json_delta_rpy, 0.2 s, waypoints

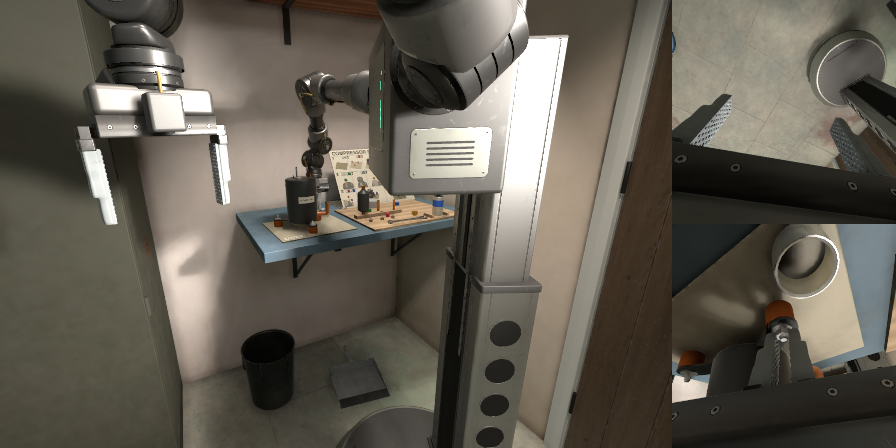R 306 -600 56, -8 45 -89, -99 -16 1, 13. L 401 300 283, 0 -1 -100, -73 -69 0, 110. Base. Camera 206 650 356, 2 -96 -28, -100 -1 -3

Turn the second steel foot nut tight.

{"right": {"position": {"x": -0.2, "y": 0.1, "z": -0.2}, "rotation": {"roll": -0.1, "pitch": -0.5, "yaw": -26.5}, "grip": 0.00}, "left": {"position": {"x": -0.2, "y": -0.2, "z": 0.1}}}
